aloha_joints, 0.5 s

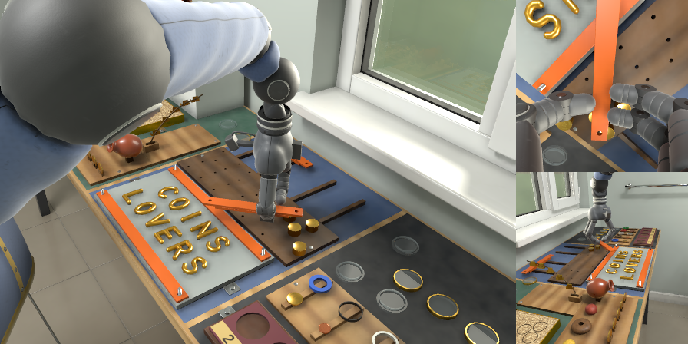R joints 132 13 -113 105 -66 36 105, 678 73 46, 1 3 -100, 24 97 3, 14, tips 0 -19 159, 15 18 160, -15 18 160. Torso joints 337. Base. Camera 596 -680 623, 6 83 -55, 100 -6 2
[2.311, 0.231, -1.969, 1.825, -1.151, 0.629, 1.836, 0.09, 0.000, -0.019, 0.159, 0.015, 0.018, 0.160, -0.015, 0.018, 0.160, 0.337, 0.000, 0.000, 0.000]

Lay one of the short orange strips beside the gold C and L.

[2.333, 0.158, -1.859, 1.946, -1.079, 0.637, 1.758, 0.00, 0.000, -0.008, 0.153, 0.015, 0.008, 0.156, -0.015, 0.008, 0.156, 0.338, 0.000, 0.000, 0.000]
